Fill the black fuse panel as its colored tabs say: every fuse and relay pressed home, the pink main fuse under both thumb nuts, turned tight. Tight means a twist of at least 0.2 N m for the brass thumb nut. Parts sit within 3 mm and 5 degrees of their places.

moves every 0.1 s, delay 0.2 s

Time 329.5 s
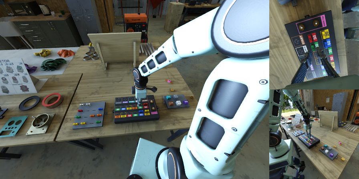C550 R504638336500600500509500400022e537505284

R452503480
R452503480
R451503480
R452504481
R452504481
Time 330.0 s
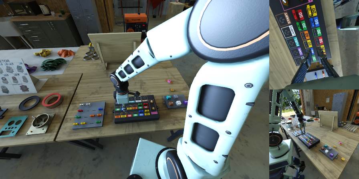C550 R481637326501600500509500400022e527506285

R452503480
R452503480
R453505481
R455510481
R461517484
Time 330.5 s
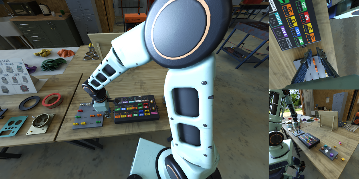C550 R455639316501600500509500400022e513512290

R474524490
R486525495
R495519498
R499512499500499501500
R501506500
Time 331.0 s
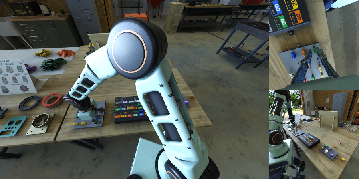C550 R435649308501600500509500400022e498521294

hold
hold
hold
hold
R500500500500500500478
hold
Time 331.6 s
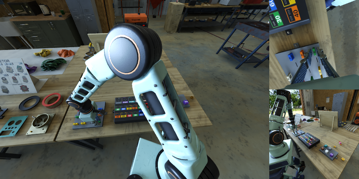C550 R435652308500600500510500401022e497522295

hold
hold
hold
hold
hold
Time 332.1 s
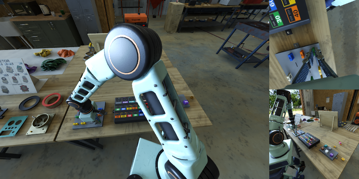C550 R435652308500600500510500401008e497522295

hold
R500496500
R500487500
R507479502
R524475506
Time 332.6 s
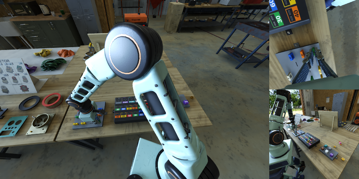C550 R435651307500600500510500401008e497522294

R540477509
R550483511
R552489512
R554492513
R555492513
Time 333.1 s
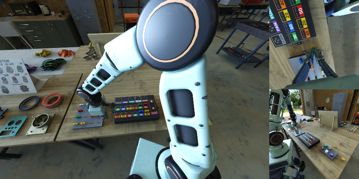C550 R450640311500600500510500401008e512512289

R555491513
R553491513
R553492513
R550496511
R543505509
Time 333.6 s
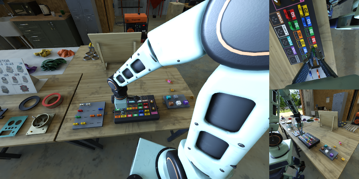C550 R482635319499600500510500401008e529504279

R530512507
R514515504
R503512501
R499506500
R500502500
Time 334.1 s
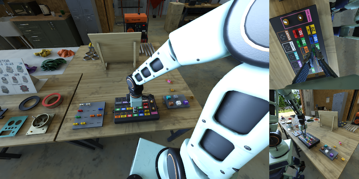C550 R499639322500600499510499401008e534503277

hold
hold
hold
R500502500
R501504500
R501509500
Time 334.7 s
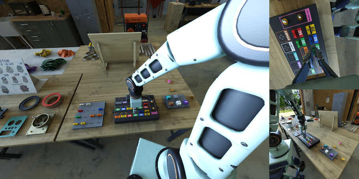C550 R499640322500600500510500401008e534503279

R500512500
R500511499
R501509500
R501511500
R501512500
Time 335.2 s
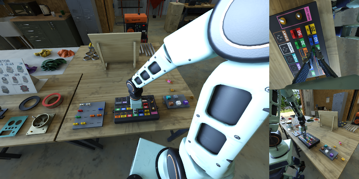C550 R498644323500600500510500400008e534504282

R501511500
hold
R501506500
R501501500
R501499500
